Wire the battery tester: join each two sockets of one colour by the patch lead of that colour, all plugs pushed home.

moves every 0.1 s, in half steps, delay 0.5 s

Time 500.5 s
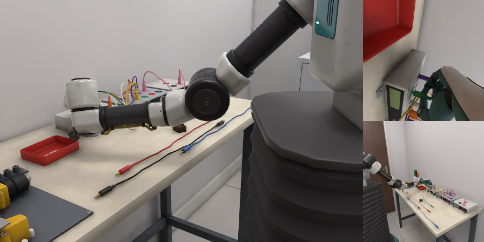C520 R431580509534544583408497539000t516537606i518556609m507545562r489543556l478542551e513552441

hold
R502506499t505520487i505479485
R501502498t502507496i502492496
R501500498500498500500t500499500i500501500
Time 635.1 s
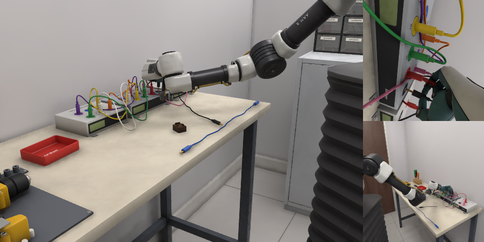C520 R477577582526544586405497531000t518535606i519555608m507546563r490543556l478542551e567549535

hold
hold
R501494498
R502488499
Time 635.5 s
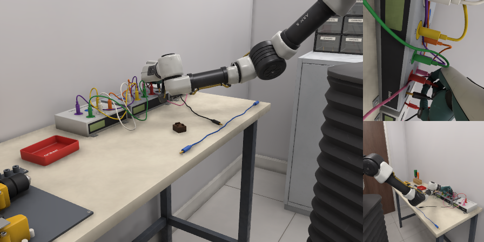C520 R477578581526544586405497530000t515535606i520555609m507546563r490543556l478542551e567550534

R501482502503502505500
R503480511504502509500t504514493i502487492
R502480515505502514500t502509496i501491495m500500499
R502480515504500516500t502507497i501492496
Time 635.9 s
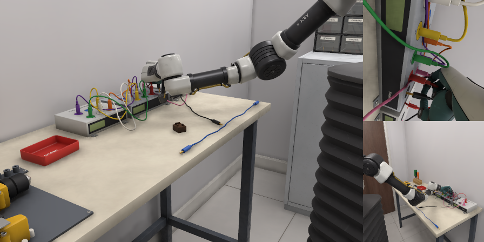C520 R477578581526544586405497530000t514535606i520555609m507546563r490543556l478542551e567550533

R501484511503500511500
R503490505503500505500
Rt501508496
hold
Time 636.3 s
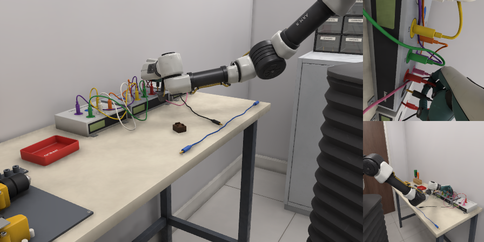C520 R477576582525544586405493531000t517535607i519555609m507546563r490543556l478542551e567549535

hold
hold
R503498497505490497500
R503502495508480494500
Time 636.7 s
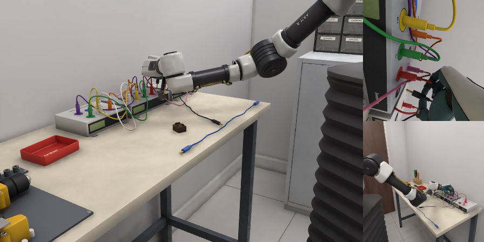C520 R477574584522543587406487531001t517535607i519555609m507546562r490543556l478542551e569549537

R504504493513470491500
R504502493513468491500
R504502493513466489500
R504502493513468491500
R502506492510478494500
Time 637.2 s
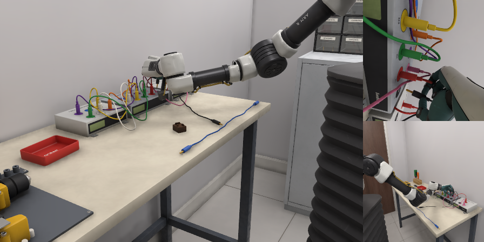C520 R477574584521542588405487529001t517535607i519555609m507546562r490543556l478542551e569549538

R502506494505488497500
R502508494
R502506494
R502506492t502510495i502491494m500500501
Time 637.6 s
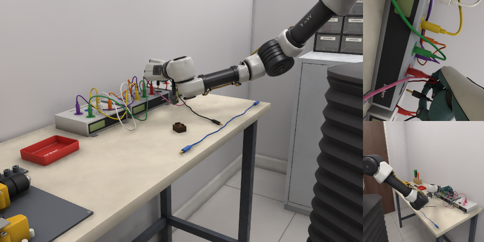C520 R476575583505534594401492508001t517535607i519555609m507546562r490543556l478542551e577549544

R503506490t502511494i502489493
R503506490t502513493i502488492
Rt503514493i501486491
Rt504515491i499486490
